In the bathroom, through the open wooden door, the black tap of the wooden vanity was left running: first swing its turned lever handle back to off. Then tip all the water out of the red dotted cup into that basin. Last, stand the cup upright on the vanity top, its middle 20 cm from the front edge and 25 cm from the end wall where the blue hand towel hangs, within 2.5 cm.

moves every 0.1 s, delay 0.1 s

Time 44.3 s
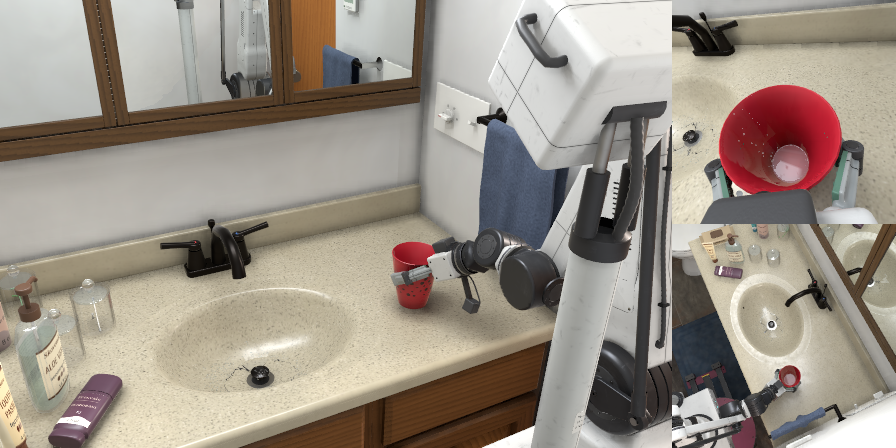C528 R543678540443555561573500569091e601545451

hold
hold
hold
R499501500500500500517
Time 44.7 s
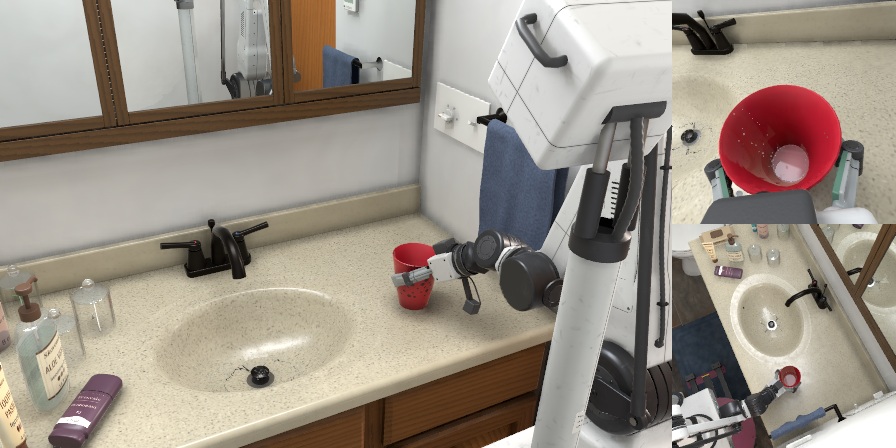C528 R543678540443555561573500569091e601546452

hold
hold
R500500500
hold
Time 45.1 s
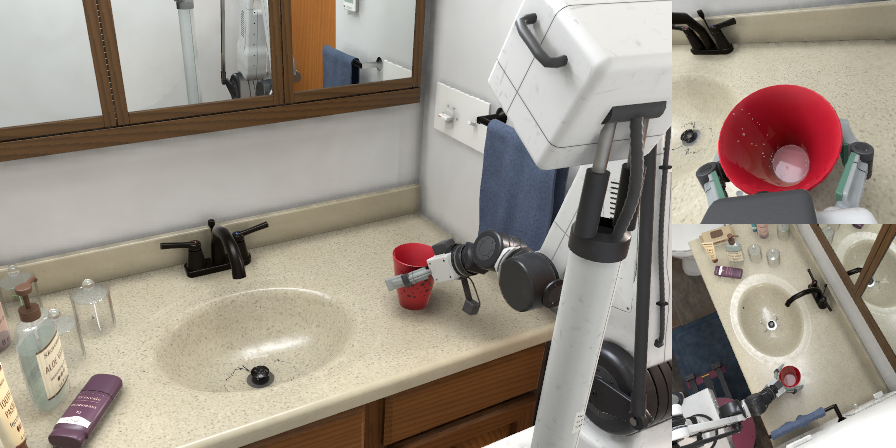C528 R543679540443555561573500569116e601546452

hold
R502498498500500500510
R506493493
R513486487
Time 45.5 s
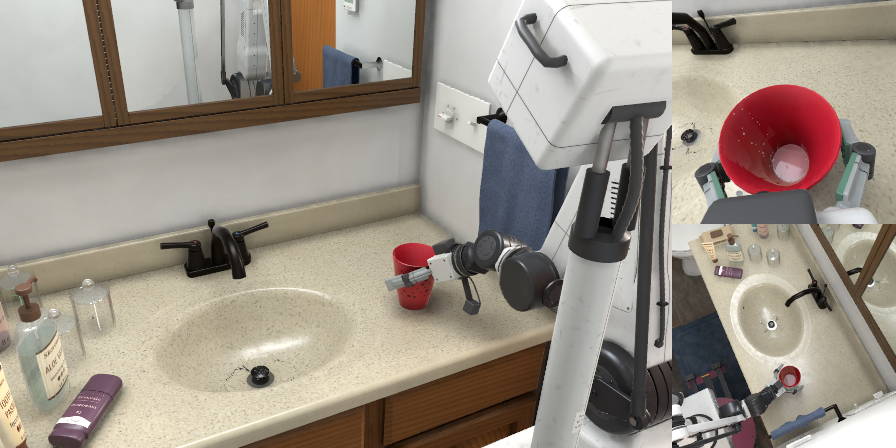C528 R543678540443555561573500569123e601546452

R519478480
R522473476
R523470475
R522469476
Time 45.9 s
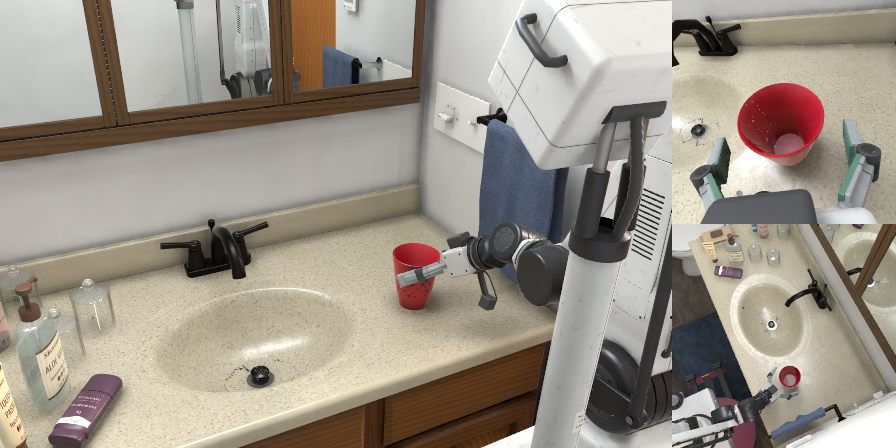C528 R550671533443556560573500569126e609543435

R521468478
R519469479
R516474483
R511480488
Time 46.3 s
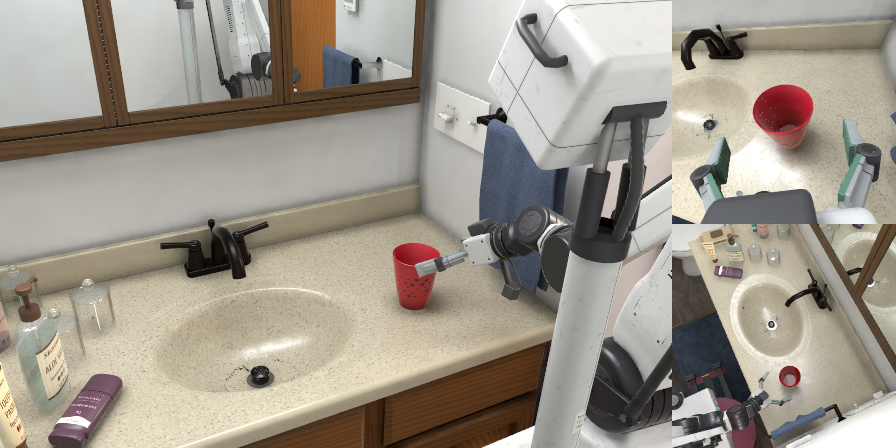C528 R557660525443556560572500569126e620547402

R506488494
hold
hold
R500499500
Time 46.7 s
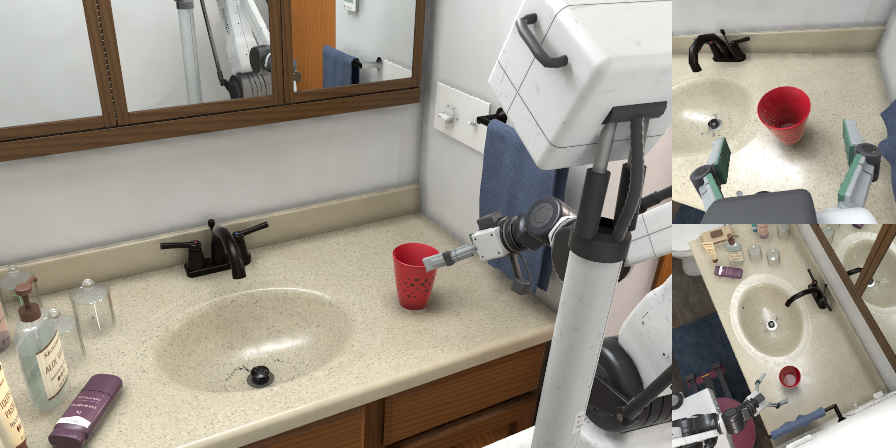C528 R559656523443555561573500569126e623552388

hold
hold
hold
hold
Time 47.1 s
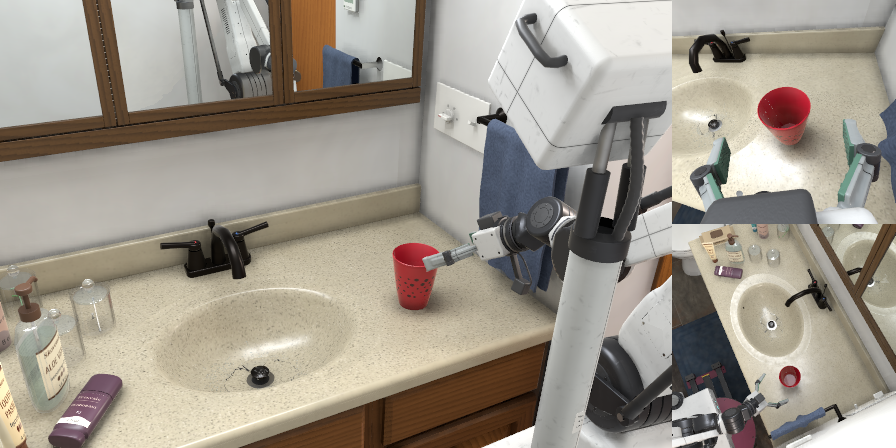C528 R559655523443555561573500569126e623552388

hold
hold
hold
hold
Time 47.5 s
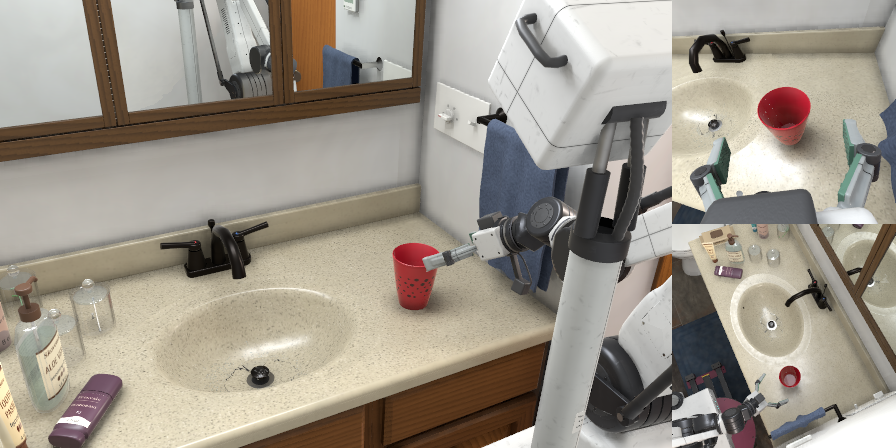C528 R559655523443555561573500569126e623552388

hold
hold
hold
hold
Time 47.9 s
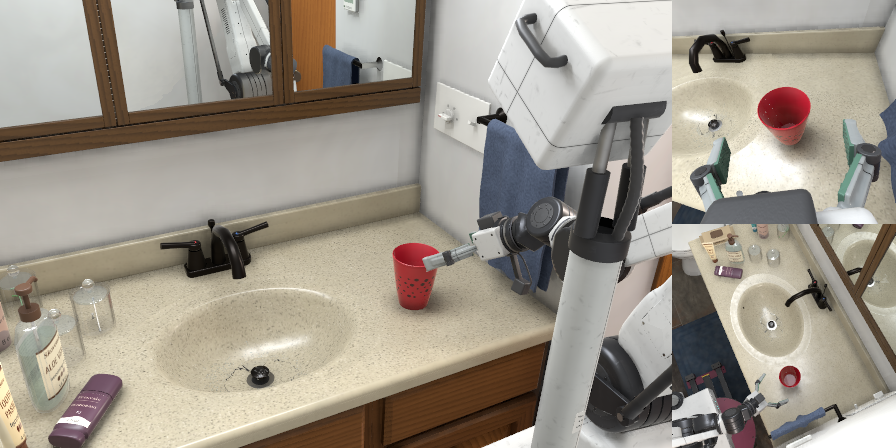C528 R559655523443555561573500569126e623552388

hold
hold
hold
hold
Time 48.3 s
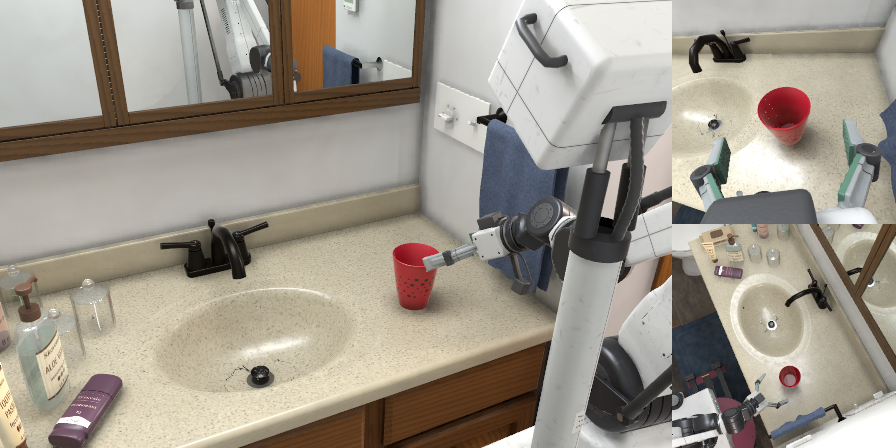C528 R559655523443555561573500569126e623552388

done
